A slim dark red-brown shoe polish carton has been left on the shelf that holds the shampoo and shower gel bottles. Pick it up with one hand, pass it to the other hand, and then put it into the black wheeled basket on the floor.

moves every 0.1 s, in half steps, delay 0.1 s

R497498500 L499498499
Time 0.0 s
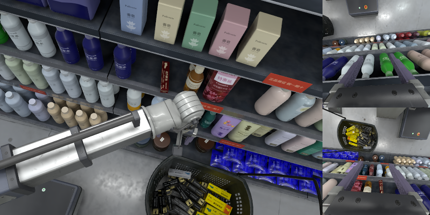C565 R527694313500600500403500523080e504631303 L337694414500600500403500523080e331631390

R497498503503498500500 L511498497503500500500
R497498506506496497500 L535498493507502499500
R497498508509494497500 L562498489511504497500
R496496513513490499500 L586496485516504496500
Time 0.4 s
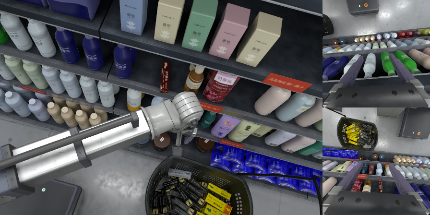C565 R527694314501600502402500521080e504631302 L342694413500600503403500524080e334631388

R494496517517488497500 L602494481517504494500
R493494518518488496500 L609494479520504494500
R491492517517488497500 L612492479521504493500
R493490518518488499500 L615490479521504493500
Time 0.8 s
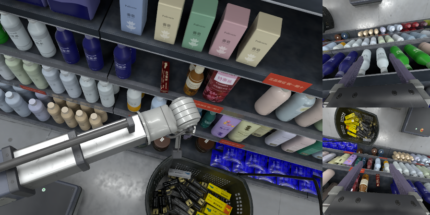C565 R526694317502599514401500513080e502631299 L363693409504599516404499527080e348631378

R493490518518488499500 L615488479520504494500
R493488518518486499500 L615486479520506494500
R493488518518486499500 L615484479520506492500
R491486520518486499500 L613482478520506492500
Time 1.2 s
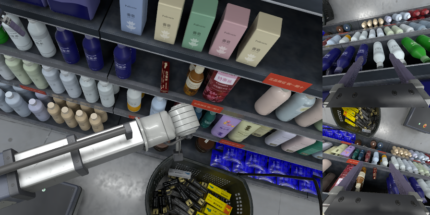C565 R525692321501597526400500504080e501631296 L386691405508595529405499530080e365631367

R490484518520488500500 L615482479520504492500
R490484518518488502500 L612480479520504492500
R491482517518488502500 L613478481520506492500
R490482518518486502500 L613476478520506492500
